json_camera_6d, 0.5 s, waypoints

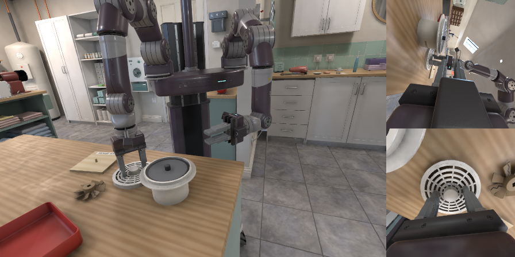R -198 135 648, 7 93 36, -85 24 -46, 59. L 52 26 613, -87 26 -42, -9 -92 -38, 21. Base. Camera 374, -7 -93 -36
{"right": {"position": [-0.198, 0.135, 0.648], "rotation": [0.518, 0.272, -0.811, -0.853, 0.240, -0.464], "gripper": 0.059}, "left": {"position": [0.052, 0.026, 0.613], "rotation": [0.490, 0.292, -0.821, -0.091, -0.920, -0.381], "gripper": 0.021}, "base": [0.000, 0.000, 0.000]}

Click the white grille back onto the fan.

{"right": {"position": [-0.198, 0.135, 0.648], "rotation": [0.518, 0.273, -0.810, -0.852, 0.242, -0.464], "gripper": 0.000}, "left": {"position": [0.052, 0.026, 0.613], "rotation": [0.490, 0.292, -0.821, -0.091, -0.920, -0.381], "gripper": 0.021}, "base": [0.000, 0.000, 0.000]}
